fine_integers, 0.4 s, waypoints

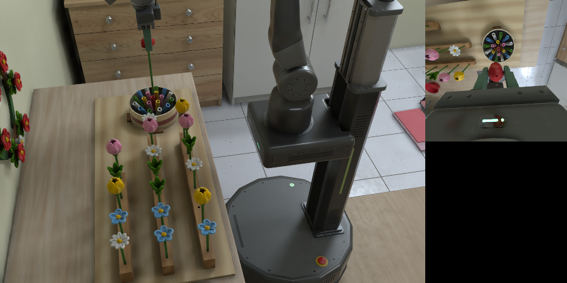R 487 -102 295, -2 2 -100, 0 -100 -2, 35. Base. Camera 505 1095 1030, -12 -71 -69, -98 17 0
48730,-10230,29523,-31231,-18,261,3456,0,0,0

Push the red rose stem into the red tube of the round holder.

49072,-11069,28829,-31271,-24,312,3210,3,-6,-1
